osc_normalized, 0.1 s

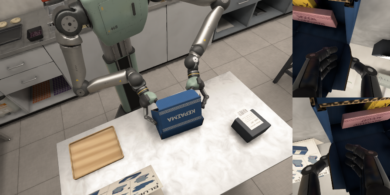R 527 -72 121, 89 1 -45, 7 98 17, 31, tips 0 -30 145, 23 19 146, 0 19 146, -23 16 146. L 577 128 123, 80 -43 -43, 38 90 -20, 22, tips 0 21 145, 23 -18 147, 0 -18 147, -23 -19 147. Base. Camera 896 -281 867, -56 24 -80, 52 85 -11

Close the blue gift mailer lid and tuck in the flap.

[0.006, 0.011, -0.003, 0.006, -0.012, -0.005, 0.56, 0.000, -0.004, 0.007, 0.000, -0.007, 0.000, 0.000, -0.007, 0.000, 0.000, -0.008, 0.000, -0.001, -0.012, -0.009, -0.009, -0.007, 0.006, 0.69, 0.000, 0.000, 0.000, 0.000, 0.009, 0.000, 0.000, 0.009, 0.000, 0.000, 0.009, 0.000, 0.000, 0.000, 0.000]
